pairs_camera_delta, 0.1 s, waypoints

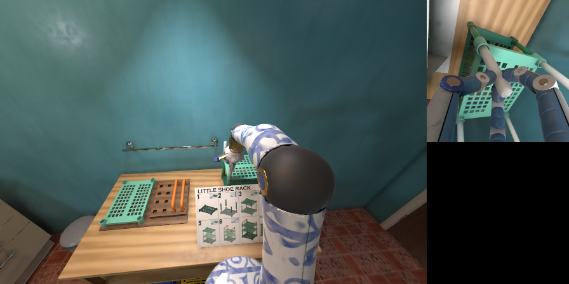R 91 113 727, -3 58 82, 7 -81 58, 12, tips 0 -11 145, 14 8 146, -13 7 146. Base. Camera 826, 0 -83 -56

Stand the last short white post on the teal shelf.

position x=+0 y=+13 z=+9 rotation rx=+0.5 ry=-0.3 rz=+0.4 grip=+1 thumb thumb_x=+0 thumb_y=+17 thumb_z=-10 index index_x=-31 index_y=-13 index_z=-22 middle middle_x=+31 middle_y=-13 middle_z=-23 | base forward=+0 left=+0 turn_left=+0.0
